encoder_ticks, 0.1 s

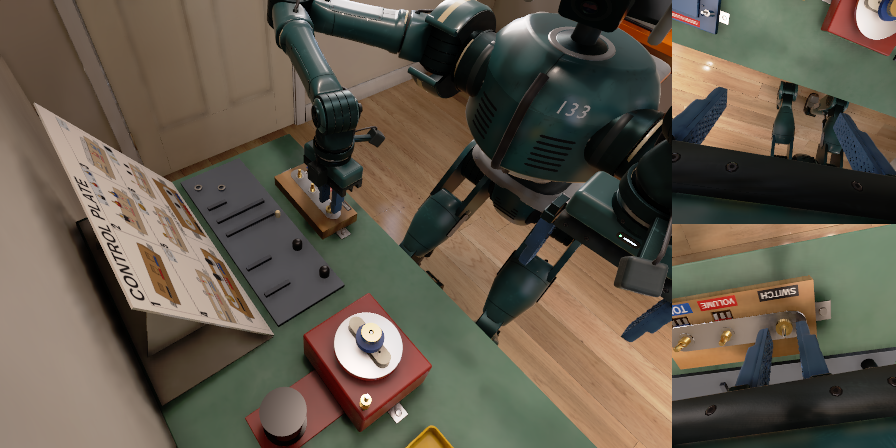R joints 103 53 -103 123 -85 84 71, 375 -193 55, 0 0 -100, 4 100 0, 25. L joints 149 42 -123 97 -48 97 -135, 403 223 295, 0 0 -100, 0 -100 0, 110. Torso joints 256. Base. Camera 762 209 678, -45 -44 -78, -74 67 5
3225,2647,877,3447,1085,3001,2860,25,3745,2524,651,3154,1498,3151,515,110,256,0,0,2048

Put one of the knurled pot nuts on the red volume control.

3251,2679,883,3411,1114,3030,2600,27,3744,2522,652,3152,1498,3151,515,110,255,0,0,2048
